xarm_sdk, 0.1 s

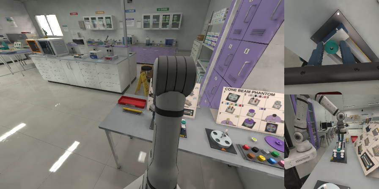R 399 -255 93, 1 0 -100, 8 -100 0, 35. Base. Camera 0 105 638, 72 -42 -55, -51 -86 0
arm.set_servo_cartesian([399.1, -254.5, 92.7, -179.9, -0.4, 4.5])
arm.set_gripper_position(267)
base.move(0.0, 0.0, 0.0)

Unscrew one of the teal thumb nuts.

arm.set_servo_cartesian([399.1, -254.7, 92.7, -180.0, -0.4, -18.4])
arm.set_gripper_position(174)
